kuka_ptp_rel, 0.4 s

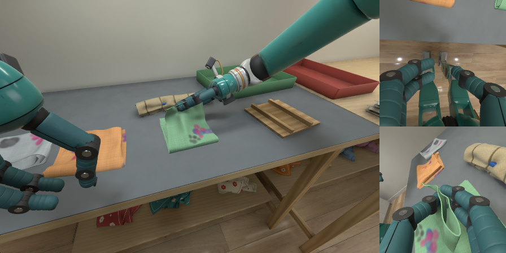R joints 82 36 -128 44 34 70 173, 543 -100 59, -4 93 -36, 83 -17 -52, 0, tips 0 -6 146, 12 4 148, -12 3 147. L joints 93 57 -95 128 -98 59 3, 328 90 109, 1 -18 -98, 5 -98 18, 24, tips 0 21 145, 12 -20 147, -12 -20 146. Torso joints 485. Base. Head -15 38. Camera 191 -22 274, 76 -21 -62, -26 -97 0

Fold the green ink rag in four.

R: PTP_REL {A1 -0.04, A2 -0.85, A3 -1.53, A4 -0.57, A5 1.10, A6 -0.73, A7 -0.02}
L: PTP_REL {A1 -0.32, A2 -0.18, A3 -0.15, A4 -0.31, A5 0.03, A6 -0.17, A7 -0.25}
L: GRIP(24.1)
SET_torso({t1 1.1})
